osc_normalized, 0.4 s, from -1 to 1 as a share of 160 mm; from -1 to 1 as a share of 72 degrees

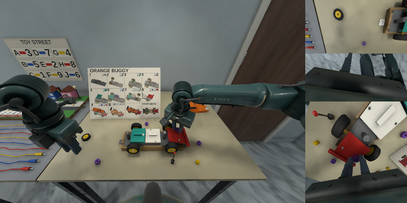R 432 -114 69, 13 -9 -99, 58 82 0, 20. L 299 259 128, 0 -1 -100, -22 -98 0, 25. Base. Head 0 35. Camera 117 0 442, 82 0 -57, 0 -100 0

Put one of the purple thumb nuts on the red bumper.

[0.000, 0.000, 0.002, 0.000, 0.000, 0.000, 0.46, 0.000, 0.000, 0.000, 0.000, 0.000, 0.000, 0.55, 0.000, 0.000, 0.000, 0.000, 0.000]
